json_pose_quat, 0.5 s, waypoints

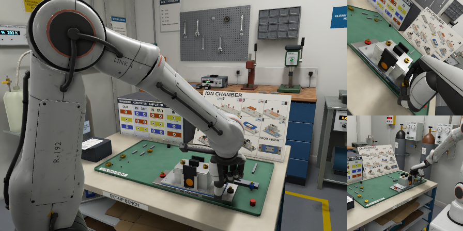R 531 -183 27, 0 1 -100, 99 16 0, 9, tips 25 43 155, 25 85 157, 9 62 105, -14 57 94, -30 55 85. Base. Camera -169 -343 491, 88 40 -27, 40 -91 -3
{"arm": {"position": [0.531, -0.183, 0.027], "rotation": [0.001, -0.646, -0.763, -0.004], "gripper": 0.009, "thumb": [0.025, 0.043, 0.155], "index": [0.025, 0.085, 0.157], "middle": [0.009, 0.062, 0.105], "ring": [-0.014, 0.057, 0.094], "little": [-0.030, 0.055, 0.085]}, "base": [0.000, 0.000, 0.000]}

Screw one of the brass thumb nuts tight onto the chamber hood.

{"arm": {"position": [0.531, -0.184, 0.026], "rotation": [0.001, -0.654, -0.756, -0.003], "gripper": 0.000, "thumb": [0.027, 0.060, 0.148], "index": [0.028, 0.071, 0.149], "middle": [0.009, 0.062, 0.097], "ring": [-0.014, 0.057, 0.087], "little": [-0.029, 0.057, 0.078]}}
